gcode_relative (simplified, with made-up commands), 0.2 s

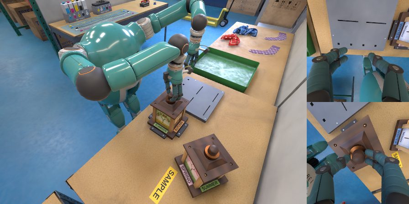R 430 -37 188, 0 0 -100, 88 -48 0, 34, tips 0 -26 145, 12 25 147, -12 25 146. L 373 242 176, 0 -1 -100, 1 -100 1, 49, tips 0 34 145, 12 -33 146, -12 -33 147. Base. Camera 658 -465 647, -42 54 -73, 79 62 1

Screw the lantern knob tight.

T1 G91 G1 X0.8 Y-1.0 Z-0.7 A0.0 B0.0 C25.1 S33.6
T2 G91 G1 X0.0 Y0.0 Z0.0 A0.0 B0.0 C0.0 S49.8
